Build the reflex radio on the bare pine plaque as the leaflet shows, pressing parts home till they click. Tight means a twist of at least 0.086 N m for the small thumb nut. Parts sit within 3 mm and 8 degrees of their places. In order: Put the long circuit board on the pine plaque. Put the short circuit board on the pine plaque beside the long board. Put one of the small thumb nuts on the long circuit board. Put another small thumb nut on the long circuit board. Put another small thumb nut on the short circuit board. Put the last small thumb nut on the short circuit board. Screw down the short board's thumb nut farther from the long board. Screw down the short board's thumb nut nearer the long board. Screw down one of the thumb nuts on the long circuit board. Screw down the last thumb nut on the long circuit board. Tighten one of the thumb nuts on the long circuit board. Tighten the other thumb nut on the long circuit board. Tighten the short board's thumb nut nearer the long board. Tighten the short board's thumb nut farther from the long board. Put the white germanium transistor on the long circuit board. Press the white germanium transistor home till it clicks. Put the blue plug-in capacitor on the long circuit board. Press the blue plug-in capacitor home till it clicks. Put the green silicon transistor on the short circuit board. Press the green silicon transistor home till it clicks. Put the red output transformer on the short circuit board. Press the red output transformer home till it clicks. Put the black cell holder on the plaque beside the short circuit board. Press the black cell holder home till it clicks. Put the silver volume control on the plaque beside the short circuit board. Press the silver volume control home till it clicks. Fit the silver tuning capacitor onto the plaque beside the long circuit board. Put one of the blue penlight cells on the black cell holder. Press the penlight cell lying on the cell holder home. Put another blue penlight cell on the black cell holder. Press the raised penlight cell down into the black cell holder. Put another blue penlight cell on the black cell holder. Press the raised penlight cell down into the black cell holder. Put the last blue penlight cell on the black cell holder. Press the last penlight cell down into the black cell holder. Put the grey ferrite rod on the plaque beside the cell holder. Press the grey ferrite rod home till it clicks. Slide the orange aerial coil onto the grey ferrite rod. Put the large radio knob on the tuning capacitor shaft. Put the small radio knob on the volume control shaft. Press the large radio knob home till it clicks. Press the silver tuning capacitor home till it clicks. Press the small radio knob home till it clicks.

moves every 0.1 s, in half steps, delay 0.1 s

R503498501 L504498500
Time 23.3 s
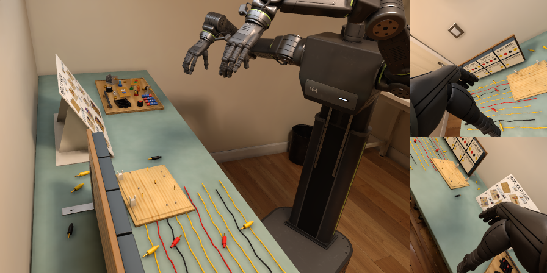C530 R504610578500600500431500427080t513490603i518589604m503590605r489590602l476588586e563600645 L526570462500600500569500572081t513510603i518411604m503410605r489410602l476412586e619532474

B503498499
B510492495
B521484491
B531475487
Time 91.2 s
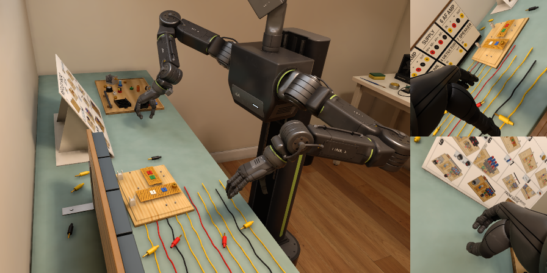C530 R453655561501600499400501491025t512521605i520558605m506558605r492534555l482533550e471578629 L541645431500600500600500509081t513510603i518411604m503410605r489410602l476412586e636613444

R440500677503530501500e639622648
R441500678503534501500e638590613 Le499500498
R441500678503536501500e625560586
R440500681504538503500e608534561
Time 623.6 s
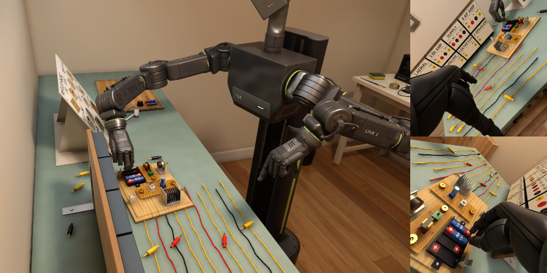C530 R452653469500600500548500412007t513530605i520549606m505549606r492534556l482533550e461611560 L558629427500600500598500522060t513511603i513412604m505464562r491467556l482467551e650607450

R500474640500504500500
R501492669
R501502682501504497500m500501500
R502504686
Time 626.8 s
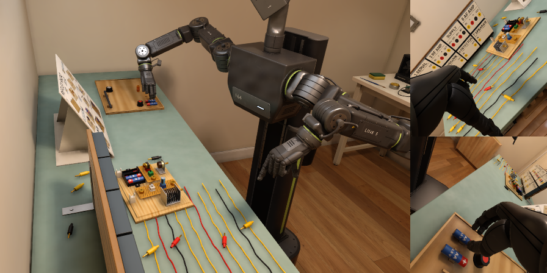C530 R451660621500600500537500407019t513523605i520555606m505555605r492534556l482533550e504587658 L558628427500600500598500522060t513511603i513412604m505464562r491467556l482467551e649607449

R502500499
hold
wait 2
R505518502
R510538502
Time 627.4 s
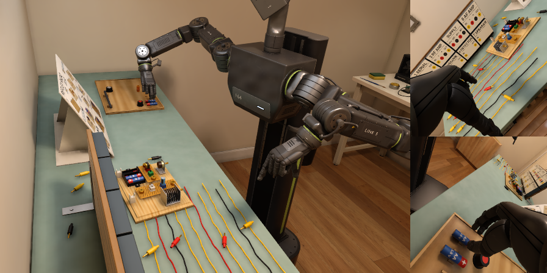C530 R451660620500600500537500407019t513523605i520555606m505555605r492534556l482533550e504587658 L558628427500600500598500522060t513511603i513412604m505464562r491467556l482467551e649607449

R509548500
R507546501
R504532500
hold
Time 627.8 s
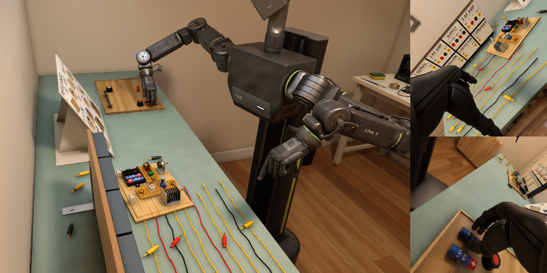C530 R452667620500600500537500407019t513523605i520555606m505555605r492534556l482533550e502589658 L558628427500600500598500522060t513511603i513412604m505464562r491467556l482467551e649607449

hold
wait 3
Rt500503500i500496500m500498500
Rt500506500i500493500m500495500
hold
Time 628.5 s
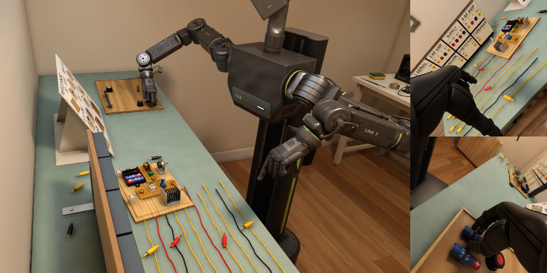C530 R452668620500600500537500407018t513524605i520555606m505555605r492534556l482533550e502589658 L558628427500600500598500522060t513511603i513412604m505464562r491467556l482467551e649607449

Rt500505500i500499499m500501500
Rt500504498i499496498m500499499
Rt501508497i499495498m500497498r500500498l500500498
Rt501505498
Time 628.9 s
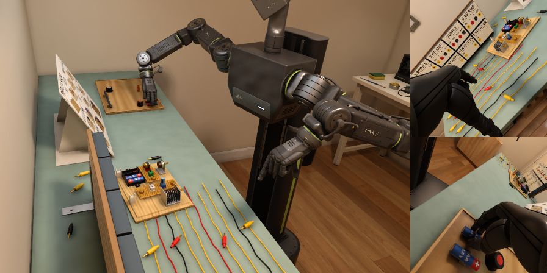C530 R452668620500600500537500407012t513528605i520551606m505553605r492534556l482533550e502589658 L558628427500600500598500522060t513511603i513412604m505464562r491467556l482467551e649607449

R500496500t501506498r500500497
R500490500t501506498m499496499l500500498
R500470500r500500498
R501450502t501507498r500500498l501500498
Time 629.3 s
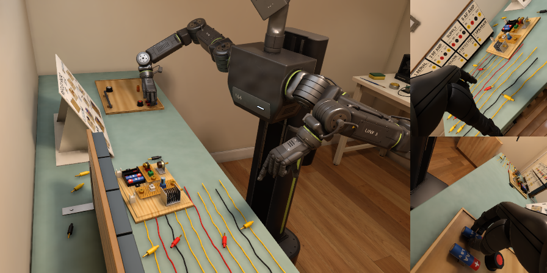C530 R452668620500600500537500407010t512528604i520550605m505552605r492534553l482533548e502589658 L558628427500600500598500522060t513511603i513412604m505464562r491467556l482467551e649607449

R503452501
Rr500500498l500501498
hold
R500494500r500500498l500500498
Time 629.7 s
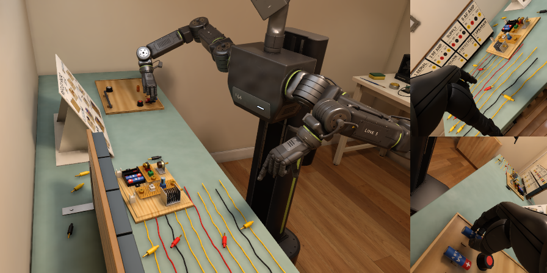C530 R452661620500600500537500407010t512528604i520550605m505552605r492533551l483533546e505587658 L558628427500600500598500522060t513511603i513412604m505464562r491467556l482467551e649607449

hold
Rr500501498l500501498
hold
hold
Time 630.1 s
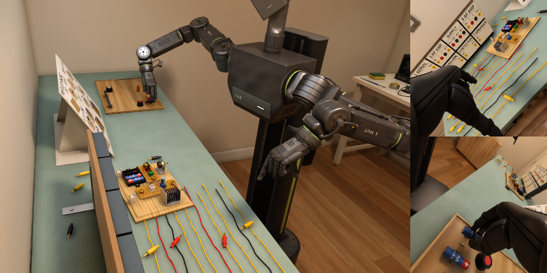C530 R452661620500600500537500407010t512528604i520550605m505552605r492534548l482534544e505587658 L558628427500600500598500522060t513511603i513412604m505464562r491467556l482467551e649607449

hold
Rr499501500
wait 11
R497488470
R491478437498500501500
R485478392496498500500
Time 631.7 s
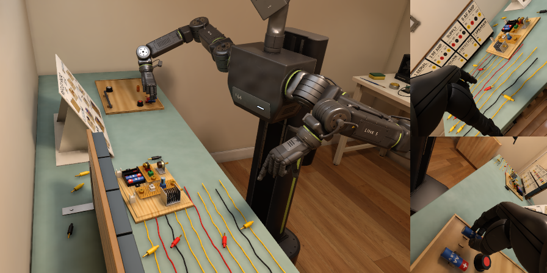C530 R452660619500600500537500407010t512528604i520550605m505552605r491535548l482535543e505587658 L558628427500600500598500522060t513511603i513412604m505464562r491467556l482467551e649607449

R480484360
R478492342496498500500
R477494331494500501500t502509498i499495499r500501499
R476496329494500501500t502510497i499494498m500496499
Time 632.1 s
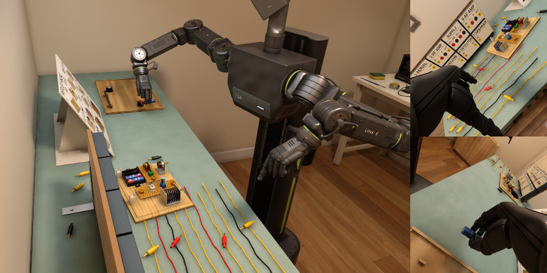C530 R448658597500600498538498408010t512528604i520550605m505552605r491535548l482535543e497590655 L558628427500600500598500522060t513511603i513412604m505464562r491467556l482467551e649607449

R478496328494500501500t502511497i499493498
R480496327494500501500m500496498
R483494325492500502500t501512497m500495498
R488494326492500502500e413548414
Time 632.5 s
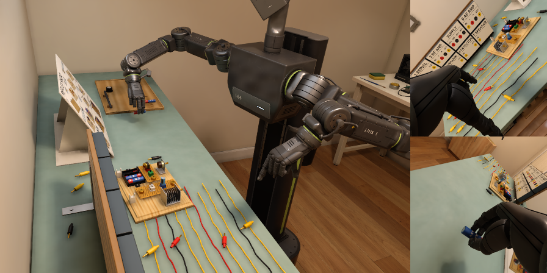C530 R444657567500600495538496408009t513528604i520550606m505551605r491536547l482535543e480599644 L558628427500600500598500522060t513511603i513412604m505464562r491467556l482467551e649607449

R495496326492500502500e417544403
R499496326492500502500e420538392
R506498326494500501500e426534385
R512496325494500501500
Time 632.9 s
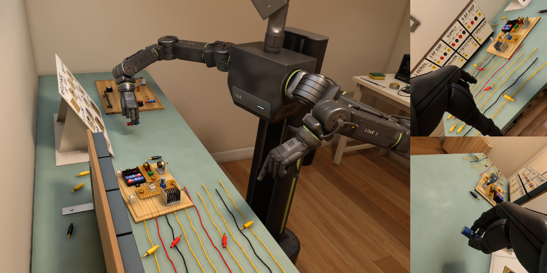C530 R444657543501600492539493408009t513528605i520550606m505551605r491536547l482535543e470604632 L558628427500600500598500522060t513511603i513412604m505464562r491467556l482467551e650607449

R517496327494500501500
R524496328492500502500
R530498329492498502500
R534498329492498502500
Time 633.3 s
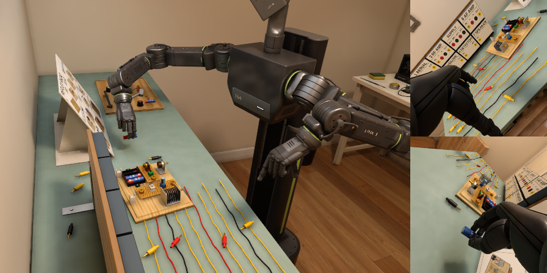C530 R446657516501599489539490408009t513528605i520550606m505551605r491536547l482535543e460609613 L558628427500600500598500522060t513511603i513412604m505464562r491467556l482467551e649608449

R538498332492498502500e480512356
R540500336492500502500
R538504346
R531516373494500501500
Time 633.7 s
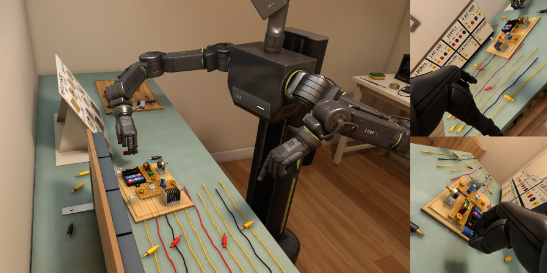C530 R452657486501599486540487409009t513528605i520550606m505551605r491536547l482535543e456612585 L558628427500600500598500522060t513511603i513412604m505464562r491467556l482467551e650607449

R523528406
R513526445
hold
R503506492
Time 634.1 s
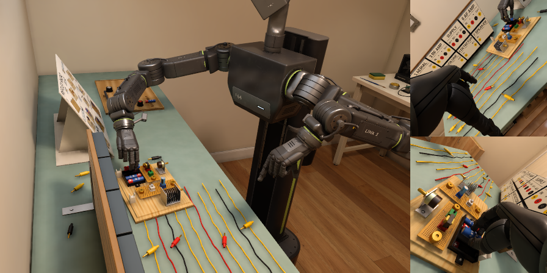C530 R455660474501599484540485410009t513528605i520550606m505551605r491536547l482535543e458615574 L558628427500600500598500522060t513511603i513412604m505464562r491467556l482467551e650607450

Rt501508497i499494498m500497499
hold
hold
Ri499495498
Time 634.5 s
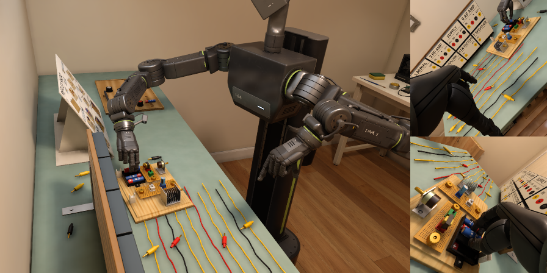C530 R455660474501599484540485410010t513528604i520550606m505551605r491536547l482535543e458615573 L558628427500600500598500522060t513511603i513412604m505464562r491467556l482467551e650607450

hold
R500498504
R498498505
hold
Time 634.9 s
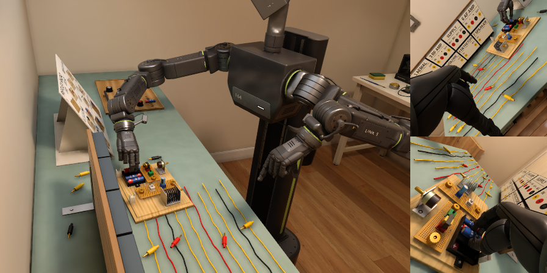C530 R455660474501599484540485410010t513528604i520549605m505551605r491536547l482535543e458615573 L558628427500600500598500522060t513511603i513412604m505464562r491467556l482467551e650607450

hold
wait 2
R501502502
R503506501
R503508501
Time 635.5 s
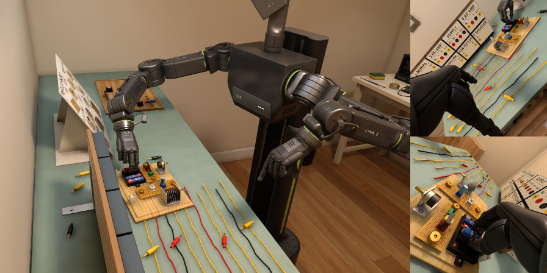C530 R455661474501599484540485410010t513528604i520550605m505551605r491536547l482535543e458615573 L558628427500600500598500522060t513511603i513412604m505464562r491467556l482467551e650607450

R503510501
R501510502
R501508502
R502504504499498503500
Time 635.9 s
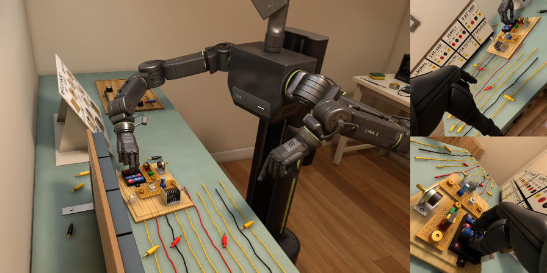C530 R455662474501599484540485410010t513528604i520550605m505551605r491536547l482535543e458616573 L558628427500600500598500522060t513511603i513412604m505464562r491467556l482467551e650607450

R502502504
hold
R502500504500500500500
hold
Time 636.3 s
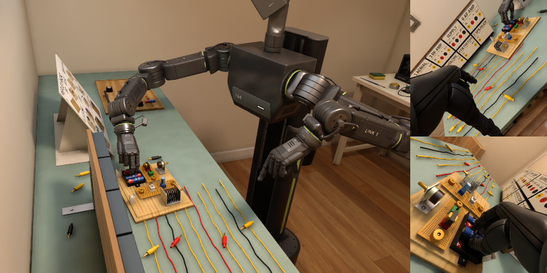C530 R455663474500599484541485410010t512528604i520550605m505551605r491536547l482535543e458617573 L558628427500600500598500522060t513511603i513412604m505464562r491467556l482467551e650607450

hold
R501498502
hold
hold
Rt502507498i499496499m500498499
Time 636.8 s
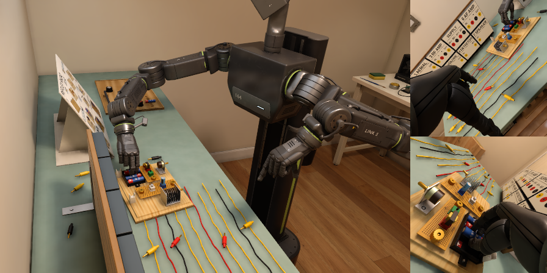C530 R455663474500599484541485410010t512528604i520550605m505551605r491536547l482535543e458617573 L558628427500600500598500522060t513511603i513412604m505464562r491467556l482467551e650607450

Rt501502500i500499500m500499500
Rt500499500i500501500m500501500
Rt500499500i500502500
Rt500499500m500502500
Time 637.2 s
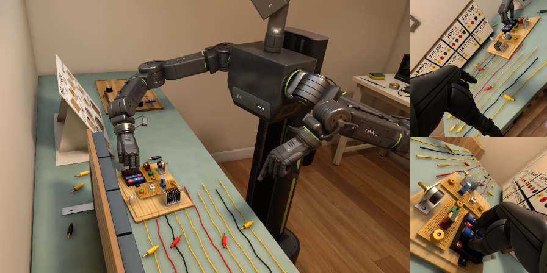C530 R455663474500599484541485410013t512526605i520550605m505552605r491536547l482535543e458616573 L558628427500600500598500522060t513511603i513412604m505464562r491467556l482467551e650607450

hold
Rm500501500
R501490502i500502500m500499500
R499480503502500499500m500499500
R495478498509496500500
R488482495516492501500i500501500r500499501l500500501
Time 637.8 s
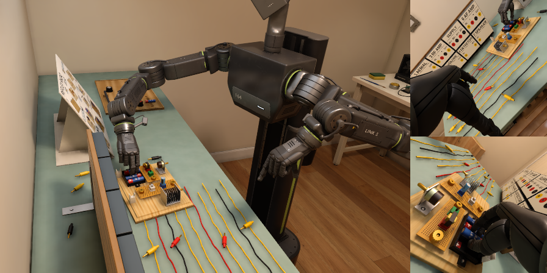C530 R455661474500599484541486410014t512526605i520552605m505553605r491536547l482535543e458615573 L558628427500600500598500522060t513511603i513412604m505464562r491467556l482467551e650607450

R484490490525488501500r500499504l501498502
R483494488527486500500r500499503l500498504
R487496491521490501500m500501500r500499506l500499503
Rl500500502
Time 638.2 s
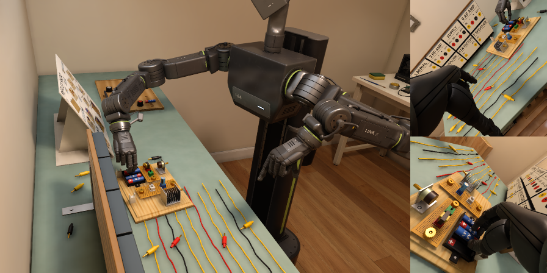C530 R453660473500600495545495411014t512526605i520553605m505552605r491535550l482533545e459613566 L558628427500600500598500522060t513511603i513412604m505464562r491467556l482467551e650607449

Rr500499504l500500501
Rr500500502l500500501
Rl500500501
Rl501500501
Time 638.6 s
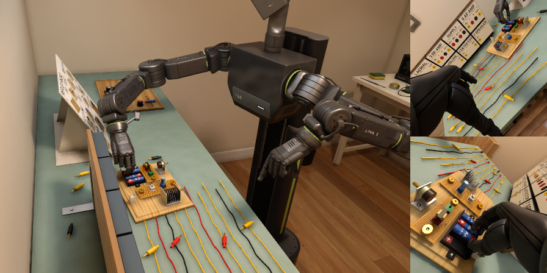C530 R452660472500600500548500412015t512526605i520553605m505553605r492534555l482533547e460612562 L558628427500600500598500522060t513511603i513412604m505464562r491467556l482467551e650607450

Rl501500501
Rl500500501
Rt500503500i500499500m500499500l500500502
Rt500506500i500495500m500495500
hold
Ri500496500m500495500
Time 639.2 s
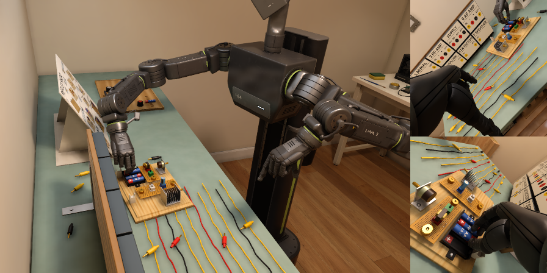C530 R452660472500600500547500412009t512529605i520551605m505551605r492534555l482533550e460612562 L558628427500600500598500522060t513511603i513412604m505464562r491467556l482467551e650607450

Rt501510497i499496499m500496499
R502504504t500500499i500499500m500499500
R502512504500498500500t500499500
R504518503
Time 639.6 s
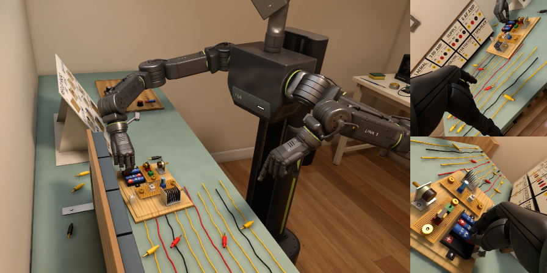C530 R452661472500600500548500412001t513533604i520547605m505547605r492534555l482533550e460612562 L558628427500600500598500522060t513511603i513412604m505464562r491467556l482467551e650607450

R504520503
R502522504
R502524504
R502524504t501499500e503506496
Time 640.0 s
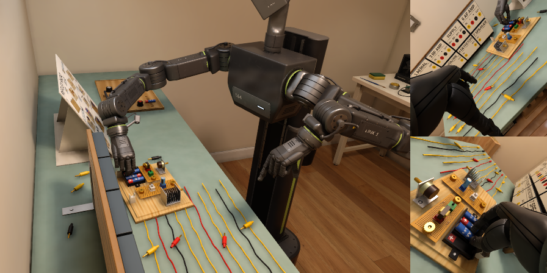C530 R452663472500600500548500412003t512532604i520548605m505548605r492534555l482533550e461613562 L558628427500600500598500522060t513511603i513412604m505464562r491467556l482467551e650607450

R502526504
R500526504
R500524504t502501500m500501501
R498506505t502509498i499497499m500498500r500500499l500500499
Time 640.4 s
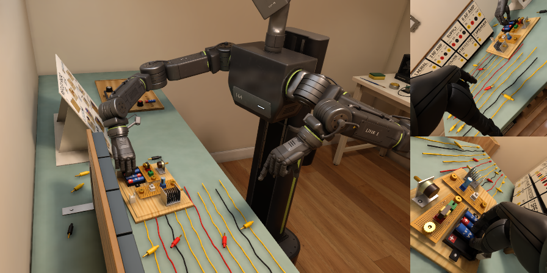C530 R453664472500600499548499412005t511529604i520546605m505547604r492534555l482533550e461613561 L559628427500600500598500522060t513511603i513412604m505464562r491467556l482467551e650607449

R498486505r500500498
R504474509l500500498
R512470512t502507498m500497499r500500498
R527476518t501505498
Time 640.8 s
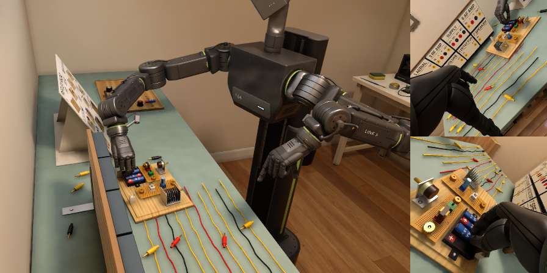C530 R453662472500600500548500412000t512535603i519545604m505546605r492534554l482533549e461613562 L558629427500600500598500522060t513511603i513412604m505464562r491467556l482467551e650607449

R535488521t500495501i501503501m500502501r500500502l500500501
R529504517r500500502
R519516511
R508524507t500498501r500500501l501500501
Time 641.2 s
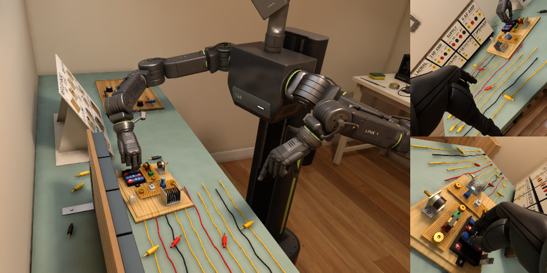C530 R457660475500600500548500412002t513532604i520547605m505547605r492534555l482533549e459612566 L558628427500600500598500522060t513511603i513412604m505464562r491467556l482467551e650607450

R504526505
R502524504
R499526503
R499526503i500499500
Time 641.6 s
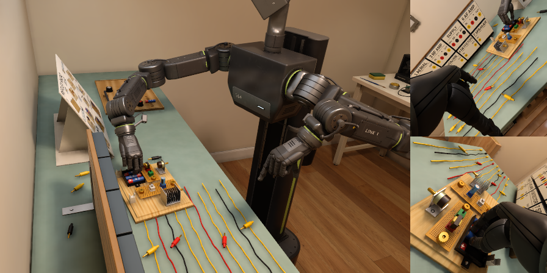C530 R458663475500600500548500412005t512530605i520548605m505548605r492534555l482533550e459614566 L559628427500600500598500522060t513511603i513412604m505464562r491467556l482467551e650607450

R499526503
Rt501503500
hold
R498508505t501505499m501501502e498494496
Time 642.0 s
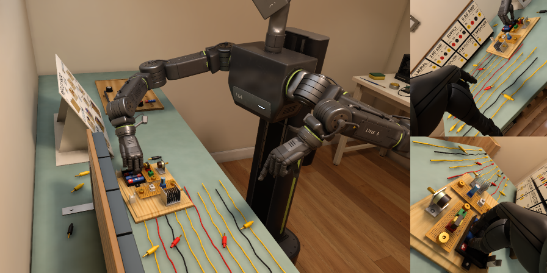C530 R458664474500600499548499412005t512528606i520545605m505546604r492534555l482533550e460614566 L559628427500600500598500522060t513511603i513412604m505464562r491467556l482467551e650607449

R495488504t501506499m501502502
R491472500t501507498i500502501m501502502
R482458495
R469450486t500503499
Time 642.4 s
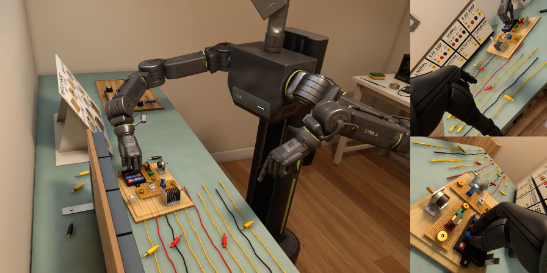C530 R457662474500600500548500412002t513533604i520548606m506548606r492534555l482533550e459613566 L558629427500600500598500522060t513511603i513412604m505464562r491467556l482467551e650607449

R456454479t500499500
R460466482t499497500m499499499
R474482488
hold
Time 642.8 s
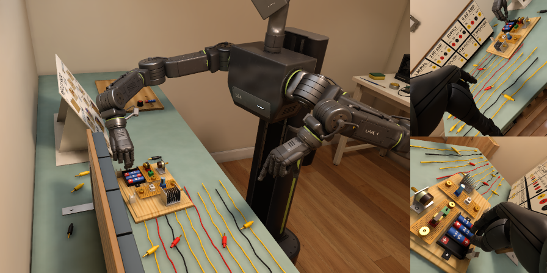C530 R451656471500600500548500412002t513532604i520548606m505548605r492534555l482533550e460609561 L558628427500600500598500522060t513511603i513412604m505464562r491467556l482467551e650607450

hold
hold
hold
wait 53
R496476524500508500500t500494500i500505499m500506500
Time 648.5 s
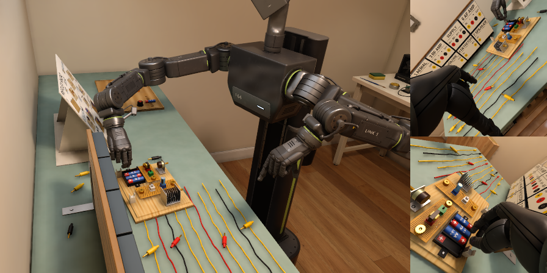C530 R450655471500600500548500412004t512531604i520548606m505547605r492534555l482533550e461609560 L558628427500600500598500522060t513511603i513412604m505464562r491467556l482467551e650607450

R491456554500516500500t500492500i500508499m500509500
R480454599500532500500t500493501e466472617
R473468640500544500500e469472663
R468486667499552498500e481476688
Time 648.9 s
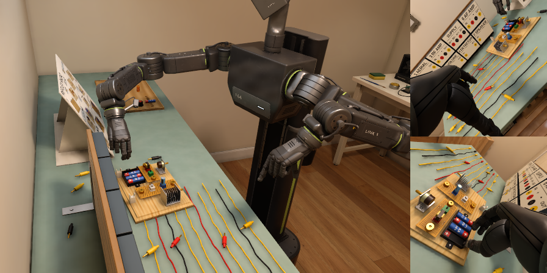C530 R448650479499600500539500408018t512524604i520555605m505555605r492534555l482533550e458607568 L558628427500600500598500522060t513511603i513412604m505464562r491467556l482467551e650607450

R470494680499556498500
R472498683499560498500
R473500685501562497500
R476502686502568499500
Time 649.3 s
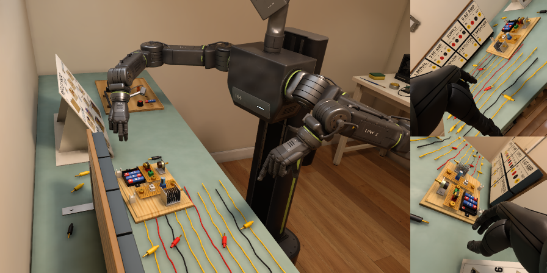C530 R443649507499600499509499400020t512523605i520556605m505556605r492534555l482533550e456603598 L558628427500600500598500522060t513511603i513412604m505464562r491467556l482467551e650607449

R480502686502576499500
R485504683502584499500
R493504680502590499500
R499506670500594500500
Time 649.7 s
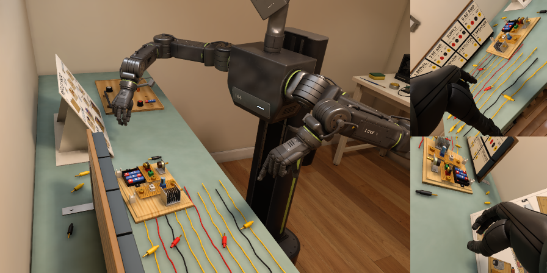C530 R439649539500600500463500407020t512523605i520556605m505556605r492534555l482533550e469600632 L558628427500600500598500522060t513511603i513412604m505464562r491467556l482467551e650607449

R503506661500596500500
R507506650500596500500
R508506643500596500500
R511506635502598499500
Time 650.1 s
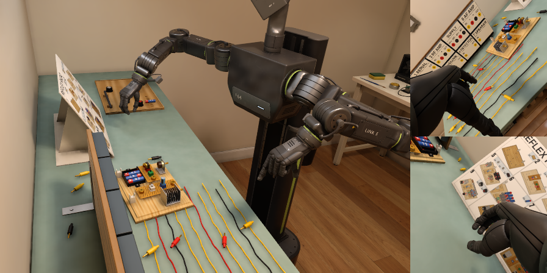C530 R439650560500600500426499433020t512523605i520556605m505556605r492534555l482533550e481598645 L558628427500600500598500522060t513511603i513412604m505464562r491467556l482467551e650607449

R514508629502598499500e573488549 Le500498500
R517508625502598499500e564492540
R518508623501598502500e559496533
R519508620501598502500e551494526
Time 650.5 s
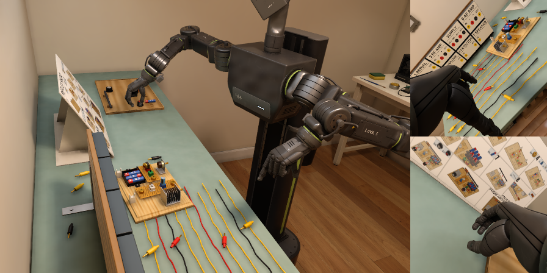C530 R441652580500600499402500479020t512523605i520556605m505556605r492534555l482533550e493596654 L558628427500600500598500522060t513511603i513412604m505464562r491467556l482467551e650607449

R519508620503598501500e541482520
R519508620502596499500e532464511
R518506618502596499500e522438505
R518508618503598501500e511414495
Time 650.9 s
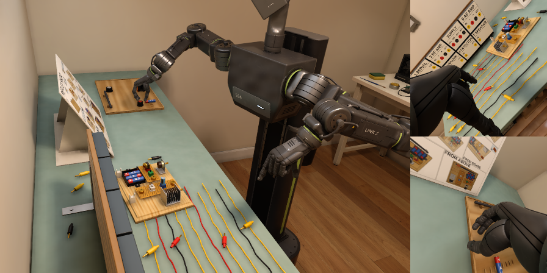C530 R444653598500600499405500530020t512523605i520556605m505556605r492534555l482533550e501593657 L558628427500600500598500522060t513511603i513412604m505464562r491467556l482467551e650607449

R518508618503598501500e501404484
R518510618503596501500e496408478
R518512614503592501500e493424477
R515524598502580499500e488446479
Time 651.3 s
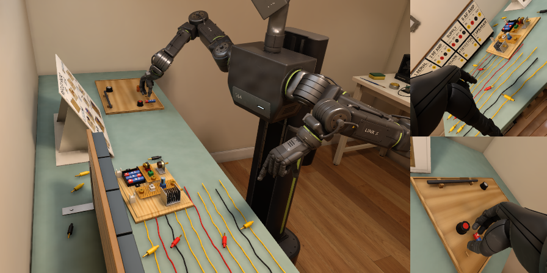C530 R447655617500600499433500574020t512523605i520556605m505556605r492534555l482533550e503580656 L558628427500600500598500522060t513511603i513412604m505464562r491467556l482467551e650607449

R513532576502562499500e482470482
R508530547502540499500e480486486
hold
hold
